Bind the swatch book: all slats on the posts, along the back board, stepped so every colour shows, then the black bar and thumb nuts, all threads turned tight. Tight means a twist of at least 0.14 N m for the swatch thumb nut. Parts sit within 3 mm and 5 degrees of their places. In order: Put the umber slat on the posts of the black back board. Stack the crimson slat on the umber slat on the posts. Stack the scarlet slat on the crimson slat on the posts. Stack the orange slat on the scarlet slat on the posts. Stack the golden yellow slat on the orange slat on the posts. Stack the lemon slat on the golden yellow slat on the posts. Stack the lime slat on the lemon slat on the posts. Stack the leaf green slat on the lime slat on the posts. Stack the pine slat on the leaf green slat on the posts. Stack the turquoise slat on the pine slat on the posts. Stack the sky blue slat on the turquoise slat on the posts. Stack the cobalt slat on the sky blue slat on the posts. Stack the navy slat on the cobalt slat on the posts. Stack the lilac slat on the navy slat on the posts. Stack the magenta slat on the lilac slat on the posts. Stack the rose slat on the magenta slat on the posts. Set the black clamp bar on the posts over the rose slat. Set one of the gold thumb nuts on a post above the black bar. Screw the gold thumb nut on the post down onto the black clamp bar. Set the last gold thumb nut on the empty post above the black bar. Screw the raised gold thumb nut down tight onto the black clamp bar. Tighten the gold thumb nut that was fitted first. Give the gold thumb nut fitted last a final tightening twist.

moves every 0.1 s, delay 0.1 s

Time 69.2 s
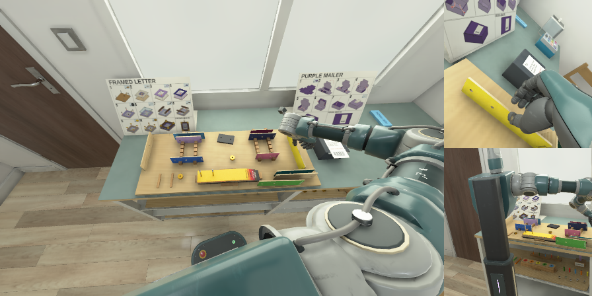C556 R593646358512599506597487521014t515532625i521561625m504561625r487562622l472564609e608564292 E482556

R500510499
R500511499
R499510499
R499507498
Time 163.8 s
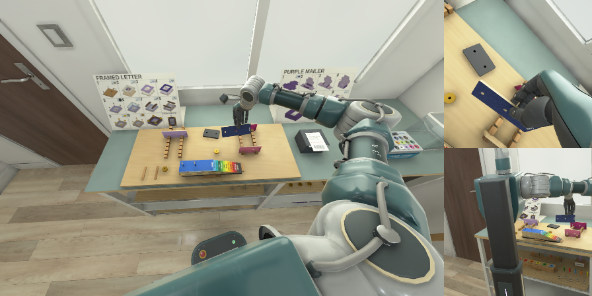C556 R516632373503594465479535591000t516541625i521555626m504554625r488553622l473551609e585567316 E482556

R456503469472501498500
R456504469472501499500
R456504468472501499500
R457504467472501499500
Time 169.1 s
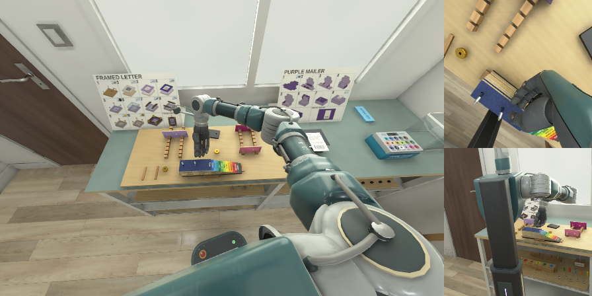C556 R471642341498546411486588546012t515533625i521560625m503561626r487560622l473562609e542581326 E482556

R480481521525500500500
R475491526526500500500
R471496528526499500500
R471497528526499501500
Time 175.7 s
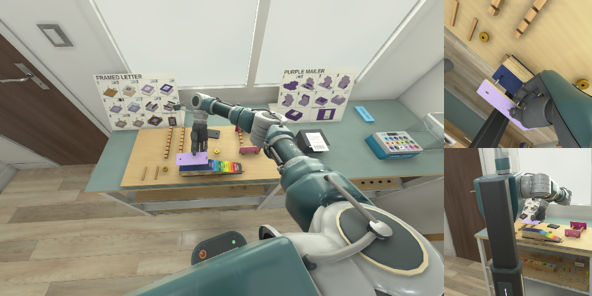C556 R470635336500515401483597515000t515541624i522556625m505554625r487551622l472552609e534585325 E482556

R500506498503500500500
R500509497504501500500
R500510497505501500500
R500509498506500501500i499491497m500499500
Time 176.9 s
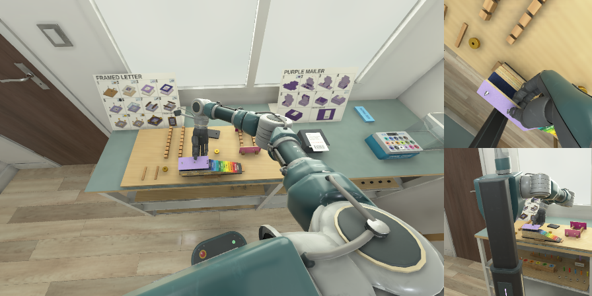C556 R470643336499529404482594528000t515541624i521556626m504554625r487551622l472552609e538587324 E482556

R500501498506501501500
R500501498507501501500
R499500498505500501500t500512496i499492498
R500499498t500504499i500497499m500499500r500499500
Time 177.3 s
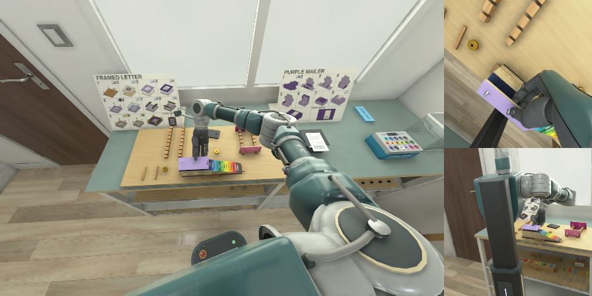C556 R470644335497535406481592535000t515541624i521556626m504554625r487551622l472552609e542586325 E482556

R499499498501500500500t500499500i500501500m500501500r500501500
Rt500499500i500502500m500502500r500502500l500502500
Rt500499500i500502500m500503500r500503500l500503500
Rt500498500i500502500m500503500r500503500l500504500
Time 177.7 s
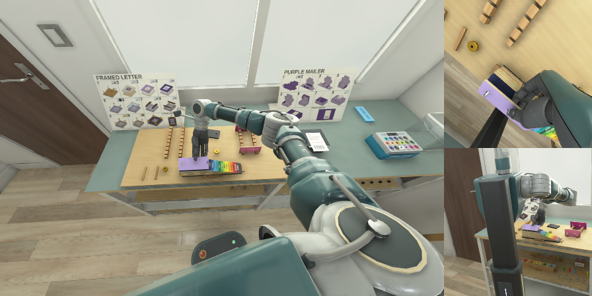C556 R470644335497537407480591537002t515539625i521558626m504555625r487552622l472552609e543585325 E482556

R500500499i500503499m500504500r500503500
Ri500502500
Ri500501500m500504501
Ri500499500m500501500
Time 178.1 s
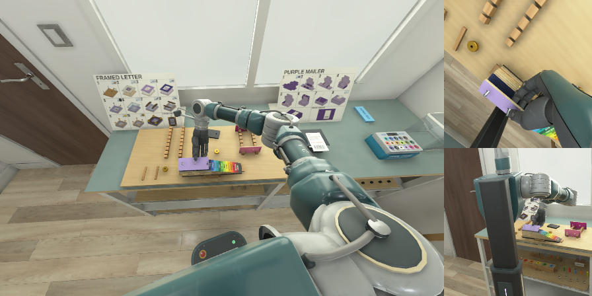C556 R470644335497537407480591537007t515537625i521561625m504559625r487555622l472556609e543585325 E482556

hold
hold
R499499502m500500501
R499497507t500497500i500501500m500502501r500502500l500502500
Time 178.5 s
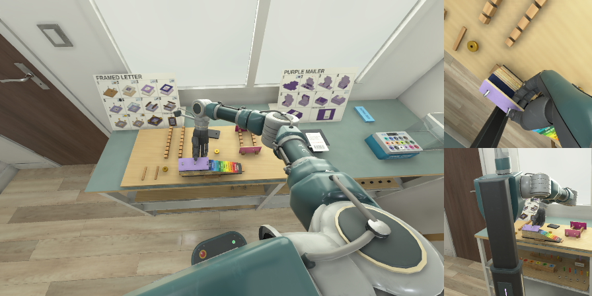C556 R470644335497537407480591537008t515537625i521560626m504559625r487556622l472556609e543586325 E482556

R499491512503500500500i500501500m500501501r500505500l500507500
R500486515508500499500t500497500
R509480517515500499500i500499500
R519479519521500499500
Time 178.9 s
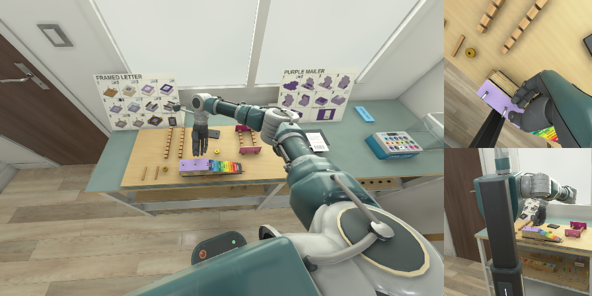C556 R470640341498544410481588543012t515534625i521561626m504561626r487560622l472562609e542583326 E482556

R533485525524501500500
R542493531524501500500
R546497533523501500500
R546497533523500500500e542486490
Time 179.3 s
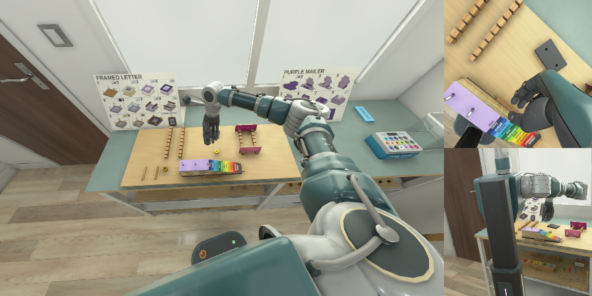C556 R485636354497572431482568571012t515534625i521560626m504560626r487560622l472563609e558576326 E482556

R546496532523500500500
R546495531524500500500
R546497531523500500500
R547498532523500500500
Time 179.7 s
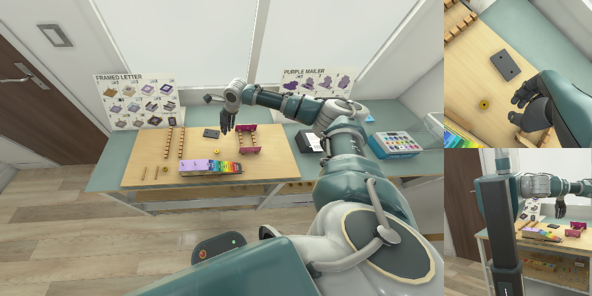C556 R505635370497591459482540590012t515534625i521560626m504560626r487561622l472563609e576570321 E482556

R546498532524500501500
R545499531523501501500e530496478
R541504528521501501500e524496481
R535511525518501501500
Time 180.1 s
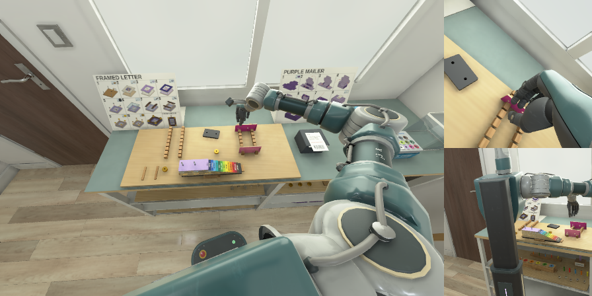C556 R524635385496600492482507598012t515534625i521560626m504560626r487561622l472563609e590569312 E482556

R526518518514500501500
R517522512510500501500
R510519506506501501500
R505513503503501500500
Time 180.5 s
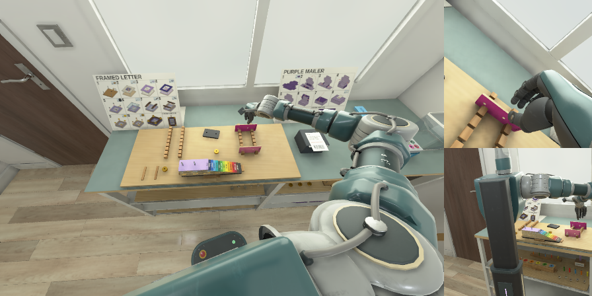C556 R534642394494599510482489598012t515534625i521560626m504560626r487561622l472563609e595571307 E482556

hold
hold
hold
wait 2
R500504499501500500500
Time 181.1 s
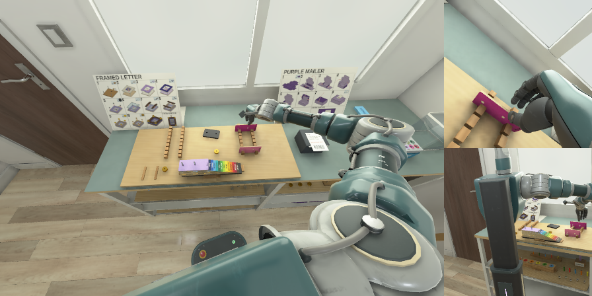C556 R536645394495599511482488598012t515534625i521560626m504560626r487561622l472563609e595572306 E482556

R500509499
R500512499501500501500
R500513499
R500512498
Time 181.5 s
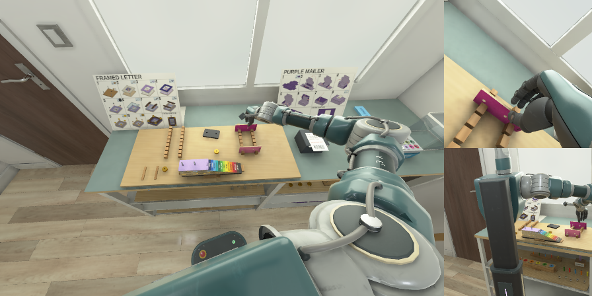C556 R536648395494599512482487598012t515534625i521560626m504560626r487561622l472563609e594574306 E482556

R499509498
hold
R499500499
hold
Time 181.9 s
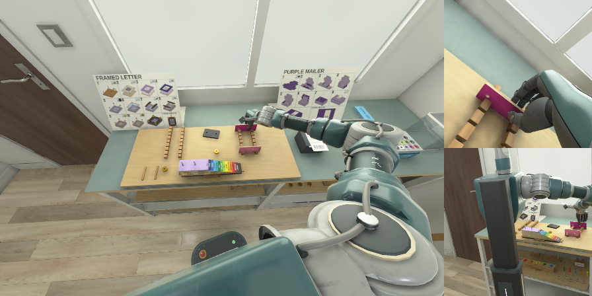C556 R536652394494599513482487598012t515534625i521560626m504560626r487561622l472563609e593576306 E482556

Rt500506500i500495500m500494500r500495500l500495500
hold
Rt500506500i500494500m500493499r500494500l500494500
Rt500506499i500494499m500494499r500494500l500494500
Rt500505498i500497499m500499499r500494500l500493500
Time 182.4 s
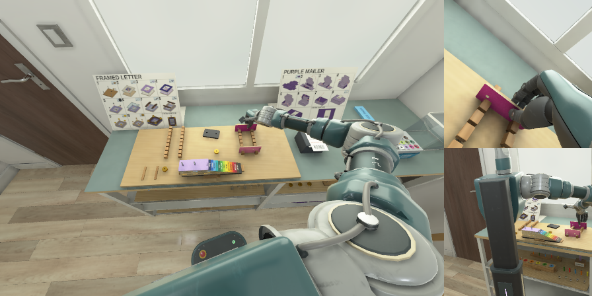C556 R536652394494599513482486598002t515538625i521556626m504554626r487555622l472558609e593576306 E482556

Rt501511496i499495498m500498499
Rt501517493i499493497m500497498
Ri499492497r501497499
Rt501516494i499491496m500495498r501496498
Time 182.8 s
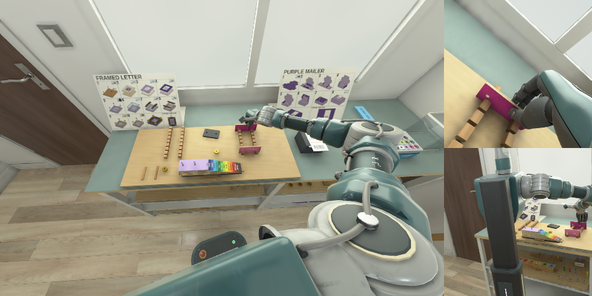C556 R536652394494599513482486598000t515540624i521555626m504553626r487551622l472551609e593576306 E482556

R499497499
R499491499m500496498
R499482499500499499500
R500471498498498499500
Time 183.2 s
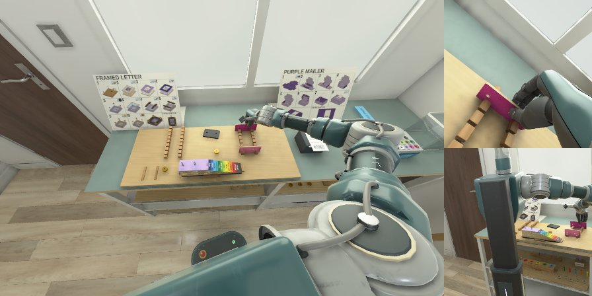C556 R536651394494599513482486597000t515540624i520554625m504553625r487551622l472551609e593575306 E482556

R496462496495497499500
R489456491491498499500
R477464482485499498500e493482512
R466480473479499497500
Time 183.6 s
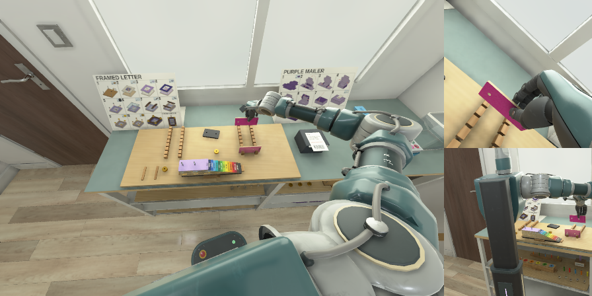C556 R534636393495600506479493598000t516540624i520555625m504553625r487549621l472551609e595569307 E482556

R459494468474499497500
R457500466473500497500
R456501466473501497500
R456501466473501497500
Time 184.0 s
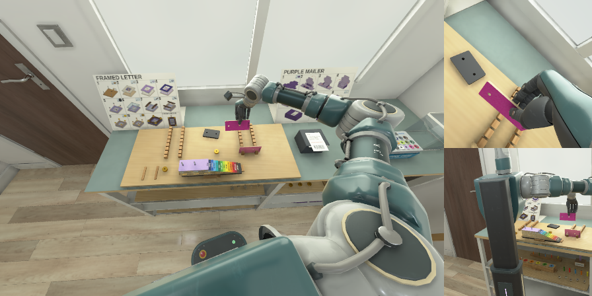C556 R518632379499596471479528594000t516540624i520555625m504553625r487549621l472551609e586566315 E482556

R456502466473501498500e458505522
R457504466473501498500
R457504467473501499500
R457504466473501499500
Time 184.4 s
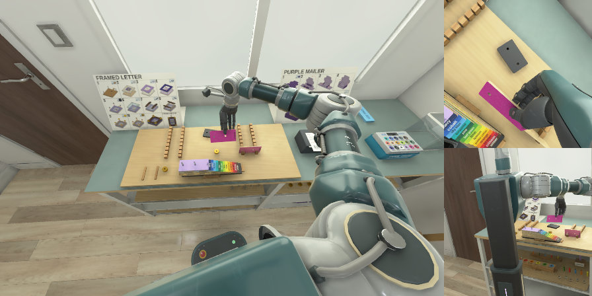C556 R500632364501577436482563576000t516540624i520555625m504553625r487549621l472551609e569569324 E482556

R458503465473501499500
R458503464473500500500t500516494i500490497r500499500
R459504465474500500500
R462506467476500500500e455516498
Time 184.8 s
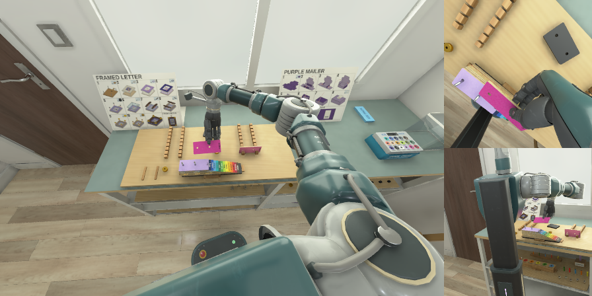C556 R482633348500545411483588545000t516540624i521555626m504553625r487549622l472551609e549576328 E482556

R470507473481501500500
R480507482487501500500i499490496r501497499
R489505489493500500500
hold
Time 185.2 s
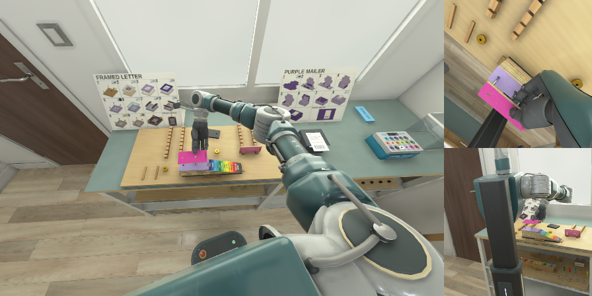C556 R470634337500518402483597518000t515540624i521555626m504553625r487550622l472551609e534582326 E482556

R499500498
hold
hold
R499502498503501501500
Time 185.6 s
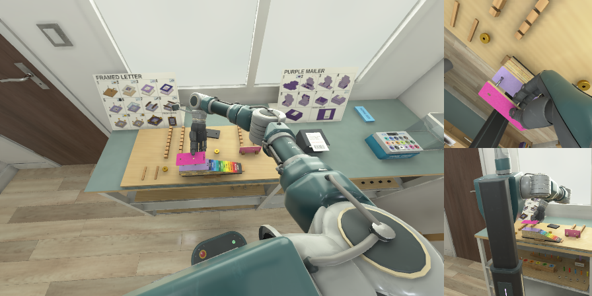C556 R468635336500516401483597515000t515540624i521555626m504553625r487549622l472551609e532583326 E482556

R500505497506501503500
R501508497508500503500
R500509497509500503500
R499509498509500502500
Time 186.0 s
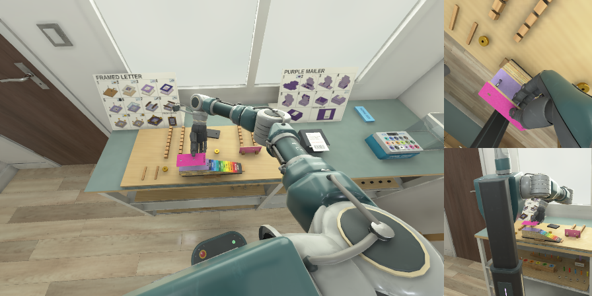C556 R469637336499523403480595522000t515540624i521555626m504553625r487549622l472551609e537583326 E482556

R499509498508501501500
R499508498506501500500
R499506498505500500500
Rm500498499
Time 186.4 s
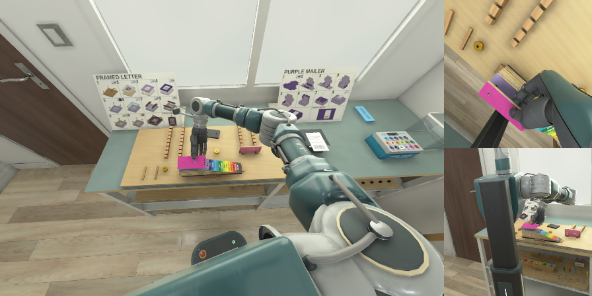C556 R468642335498534406479592533000t515540624i521555626m504553625r487549622l472551609e541584326 E482556

R500501498
hold
hold
R500500499
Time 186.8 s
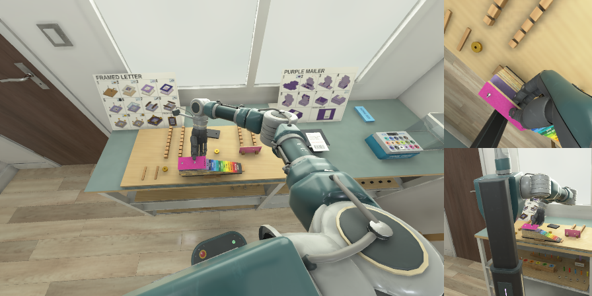C556 R468643335498536407479591535000t515540624i521555626m504553625r487549622l472551609e541584326 E482556

hold
R500499498502500500500
R499498498504500501500t499512496i500492497r500498499
Rt500504499i500497499m500499500r500499500
R499499498502500500500t500499500i500501500m500501500r500501500l500501500
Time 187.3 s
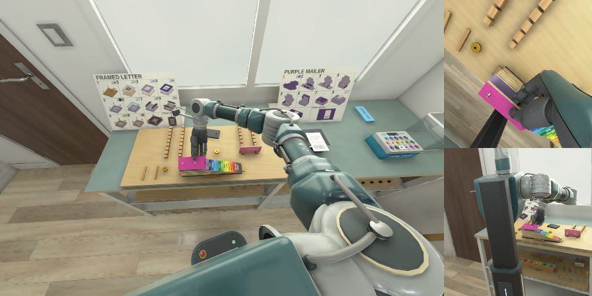C556 R468643335498539408478590538000t515539625i521555626m504553625r487549622l472551609e543584326 E482556

Ri500502500m500502500r500502500l500502500
Rt500499500i500502500m500502500r500502500l500503500
R500500499t500498500i500502500m500503500r500503500l500503500
Rt500497500i500503500m500503500r500503500l500503500
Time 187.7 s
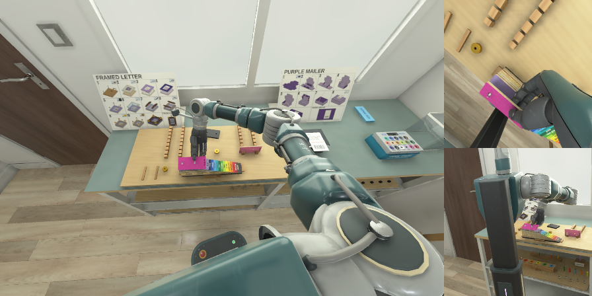C556 R468643335498540408478589539003t516538625i521558626m504555625r487551622l472553609e543584326 E482556

Rm500503500
hold
hold
hold
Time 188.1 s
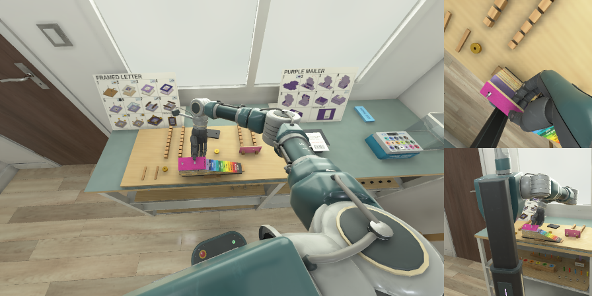C556 R468643335498540408478589539009t515535625i521560626m504558625r487554622l472556609e543584326 E482556

hold
hold
hold
hold
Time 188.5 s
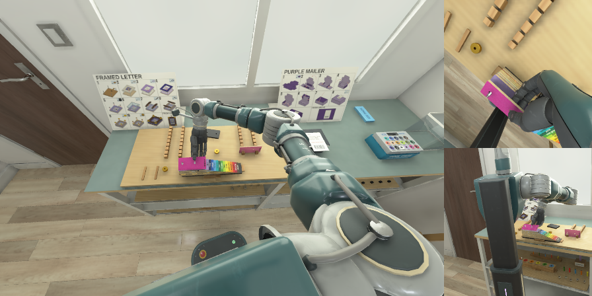C556 R468643335498540408478589539009t515535625i521560626m504558625r487554622l472556609e543584326 E482556

R500499503
R499497508t500499500i500501500m500502500r500503500l500503500
R498492512503500500500r500507500l500506500
R500486513508500499500t500499500i500500499m500502500l500507500
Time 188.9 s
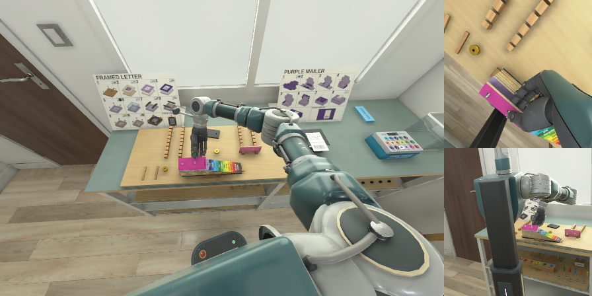C556 R468642338498540408478589540010t515534625i521561626m504559625r487556622l472557609e542583326 E482556

R512482512517501499500
R526481509523501499500e544476502
R542486508526501500500
R552493507526501500500l501500500
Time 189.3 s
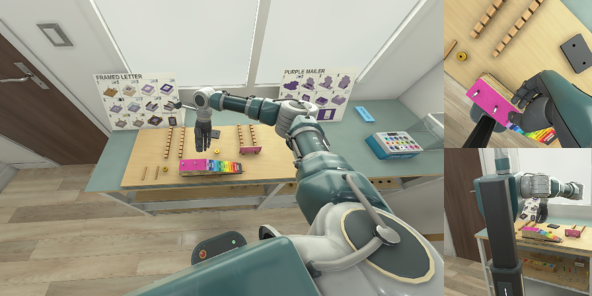C556 R476636344498563422479576562011t515534625i521561625m504560625r487561622l472563609e552576327 E482556

R557497507526501500500
R556497506526501500500
R556497505526500500500
R556497505526500500500
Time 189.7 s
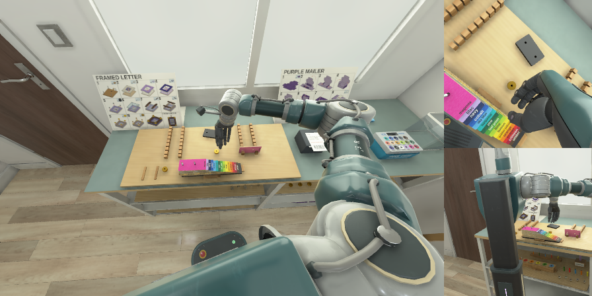C556 R500635349496588452481546587012t515534625i521561625m504560625r487561622l473563609e579570319 E482556

R556497507526501500500
R556499508526501501500
R552503508524501501500
R545507506521502501500
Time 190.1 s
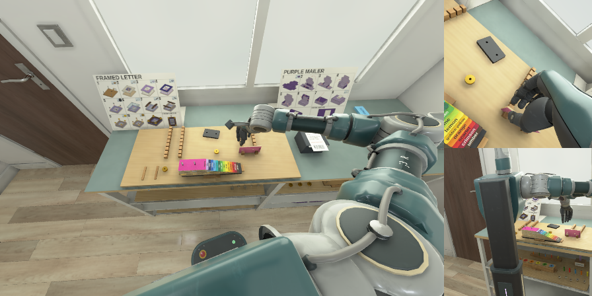C556 R524635354495599489481510598012t515534625i521561625m504560625r487561622l473563609e601565302 E482556

R532516505516501500500
R522522503512500500500
R513520502507501500500
R507514501504501500500
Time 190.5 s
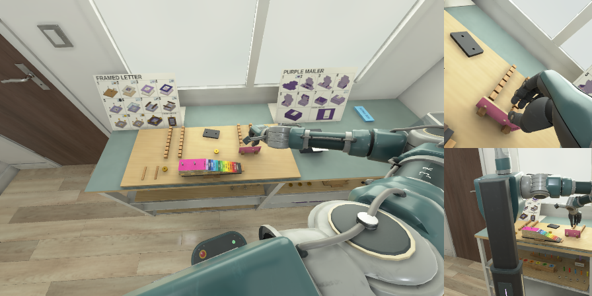C556 R537642357494599510482489598012t515534625i521561625m504560625r487561622l473563609e609563291 E482556

R502507500
hold
hold
R499503499
R498508499e498500504
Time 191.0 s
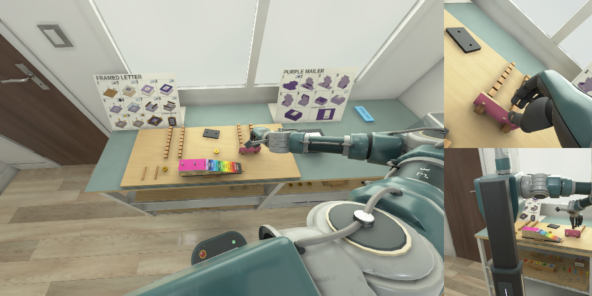C556 R538645357494599512483487598012t515534625i521561625m504560625r487561622l473563609e609564290 E482556

R498512499500499500500
R499512499
R499512498
R499509499
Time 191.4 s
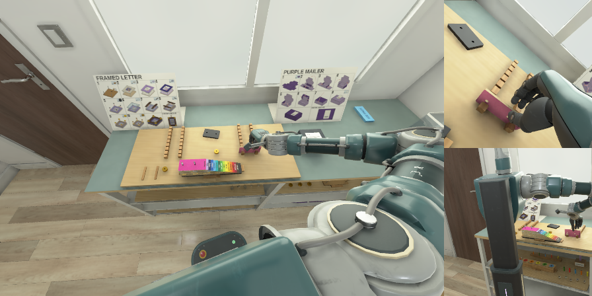C556 R538650357494599512482487597012t515534625i521561625m504560625r487561622l473563609e608565292 E482556

R499505499
hold
hold
Rt500504499i500499500m500497500r500496499l500497500
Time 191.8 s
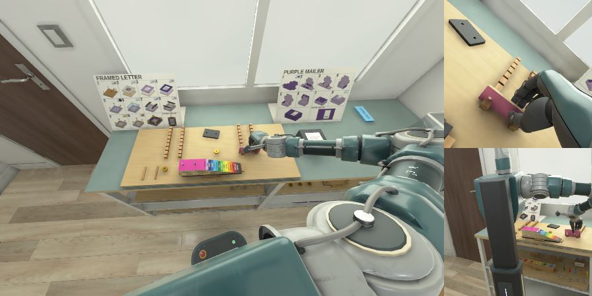C556 R537652357494599512482487597012t515534625i521561625m504560625r487561622l473563609e607566293 E482556

Rt500506499i500496500m500495500r500494499l500495500
Rt500505500m500495500r500494500l500495500
R500499499t500503500i500496500m500495500r501495500l500495500
Rt499503500i500496500m500495500r501495500l500495500
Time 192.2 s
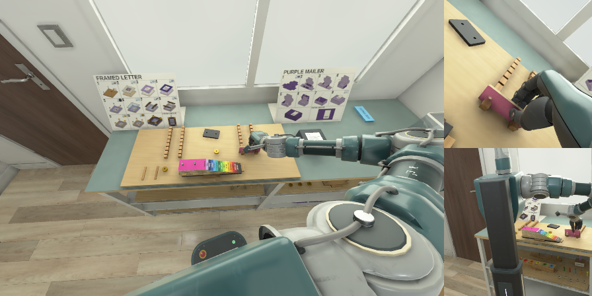C556 R537652357494599512482487597003t516539624i521557625m504555625r487555622l473558609e608566293 E482556

Rt499499500i500496500r500497500l500496500
Rt500504498i500499499m501499499r500498500l500497500
Rt501511496i499497498m501499498
Rt502517494i499495498m500498498r500499500
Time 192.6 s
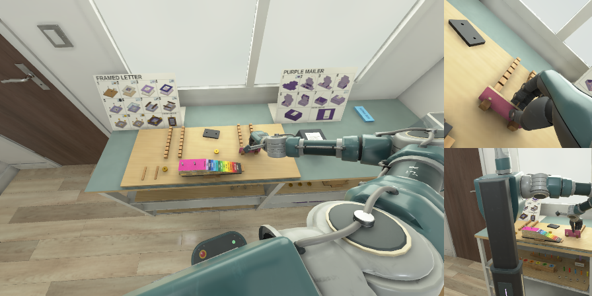C556 R538652357494599512482487597001t515538624i521555625m504553625r488551622l472553609e608566293 E482556

Rm500497498r500497499
Ri500493497m500496498
Rt501513495r501495498
Rr501496498
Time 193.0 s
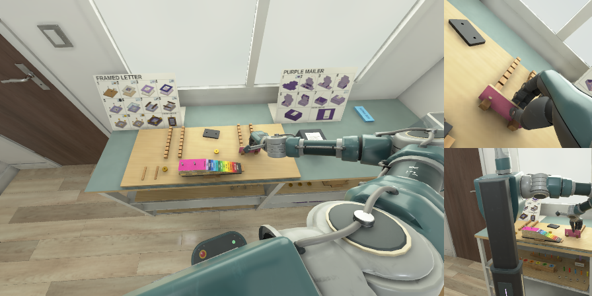C556 R538652357494599512482487597000t516540624i521555625m504554625r487551622l472553609e608566293 E482556

hold
hold
R499494499
R499487499
R500477499499499500500
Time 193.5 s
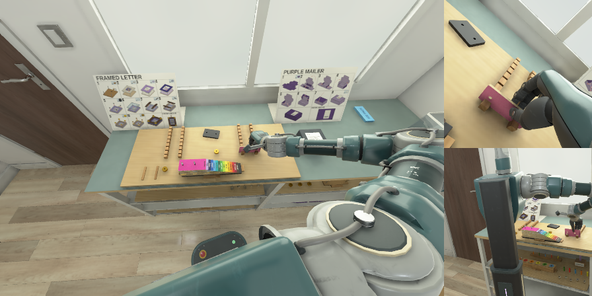C556 R537651357494599512482487597000t516540624i521555625m504553625r487551622l472553609e608566292 E482556

R499468499497498500500
R492460498494497499500
R484458497489498498500
R472471494482499497500
